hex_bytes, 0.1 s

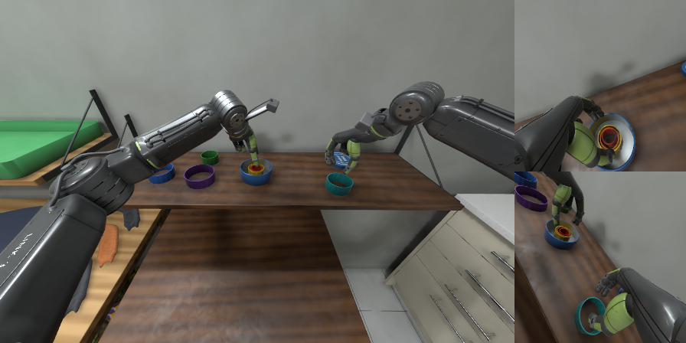R 241 278 426, 0 100 -1, -42 1 91, 38, tips 15 20 124, 24 73 125, 6 73 125, -10 41 66, -21 39 60. L -8 294 503, 28 96 1, 12 -2 -99, 59, tips 15 -9 125, 24 -84 126, 7 -83 125, -10 -40 66, -22 -40 59. Base. Head 0 35. Camera 1446, 0 58 82, 100 0 0

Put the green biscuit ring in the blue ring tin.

8008008008008008009AE8008008008008008008008008008008008008008008007CC7CE7E48188027AE1A480081A8008007E68008007E6800800800800800800800800800800800800
